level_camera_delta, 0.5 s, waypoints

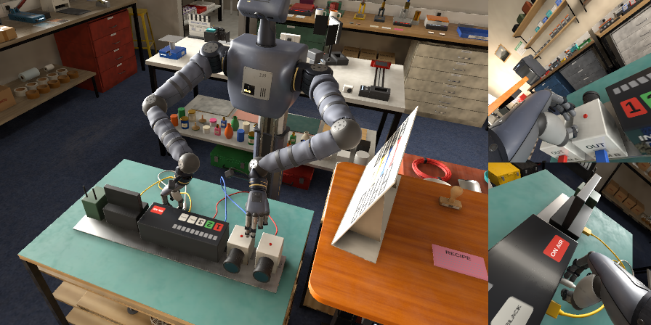R -225 925 906, 21 96 -19, -92 26 31, 19, tips 14 30 124, 22 64 125, 5 64 125, -10 41 62, -22 39 56. L 53 860 752, -3 94 -35, 5 35 94, 15, tips 15 -32 124, 24 -62 125, 6 -62 126, -10 -40 66, -21 -39 60. Base. Camera 979, 2 60 80, 100 -4 0

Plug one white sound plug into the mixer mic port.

R499500501503498499495t501503500i501497500m501496500r500499503l501500502 L501512502501500499523t501523503i500500500m500500500r500501500l500500500 B500500500
